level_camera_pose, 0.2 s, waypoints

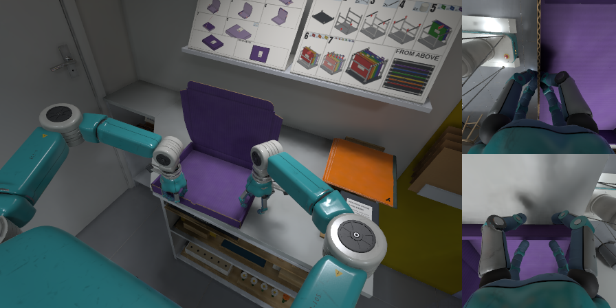R 115 625 466, -3 100 1, -93 -2 -36, 56, tips 0 -35 123, 35 0 123, 0 35 123, -34 0 123. L -154 657 495, -1 100 1, -36 -1 93, 0, tips 0 6 121, 7 0 123, 0 -8 122, -7 0 123. Base. Camera 678, 4 67 74, 100 -6 0
R529656366497600501407498464056t500500500i500500500m500500500r500500500 L461664374499600501464499593000t500500500i500500500m500500500r500500500 B500500500

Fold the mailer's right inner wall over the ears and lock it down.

R529660366499600500407499464056t500501500m500499502r499500501 L462664374499600501464499593000t500484489i474500481m500523483r525500481
